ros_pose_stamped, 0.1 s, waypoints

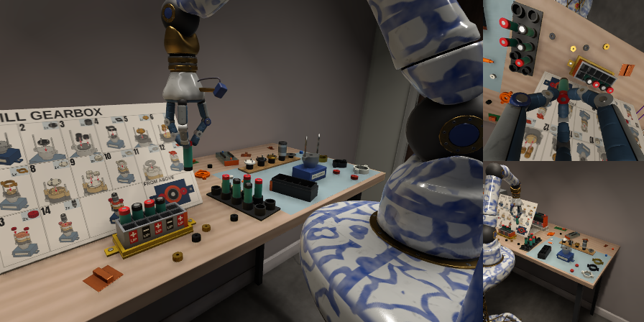R 464 243 196, 1 -1 -100, -5 100 -1, 15, tips 0 -16 145, 14 8 145, -13 7 145. Base. Camera -84 436 332, 81 -50 -30, -52 -85 2
pose: {position: {x: 0.4636, y: 0.2430, z: 0.1956}, orientation: {x: -0.025, y: 1.000, z: -0.004, w: 0.004}}
gripper: {position: 0.0150}
thumb: {thumb_x: 0.0000, thumb_y: -0.0163, thumb_z: 0.1452}
index: {index_x: 0.0136, index_y: 0.0078, index_z: 0.1448}
middle: {middle_x: -0.0127, middle_y: 0.0071, middle_z: 0.1448}
base: {forward: 0.0000, left: 0.0000, turn_left: 0.000}

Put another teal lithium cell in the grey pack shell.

pose: {position: {x: 0.4508, y: 0.2797, z: 0.1772}, orientation: {x: -0.002, y: 1.000, z: -0.002, w: 0.003}}
gripper: {position: 0.0001}
thumb: {thumb_x: 0.0000, thumb_y: -0.0036, thumb_z: 0.1391}
index: {index_x: -0.0023, index_y: -0.0021, index_z: 0.1348}
middle: {middle_x: 0.0030, middle_y: -0.0019, middle_z: 0.1350}
base: {forward: -0.0002, left: -0.0002, turn_left: 0.000}
